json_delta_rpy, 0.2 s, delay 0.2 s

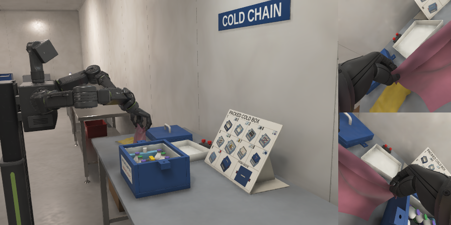R 541 -249 186, 1 0 -100, 100 -5 1, 0, tips 13 36 103, 18 48 105, 3 47 104, -10 43 103, -23 45 92. L 552 -53 160, 1 0 -100, -100 5 -1, 0, tips 13 -35 103, 18 -47 105, 3 -48 104, -11 -43 102, -24 -45 92. Base. Camera 120 -1801 563, 33 92 -18, 94 -35 -4

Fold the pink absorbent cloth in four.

{"right": {"position": {"x": 15.1, "y": -0.3, "z": -10.7}}, "left": {"position": {"x": 14.7, "y": -0.4, "z": -10.6}}}
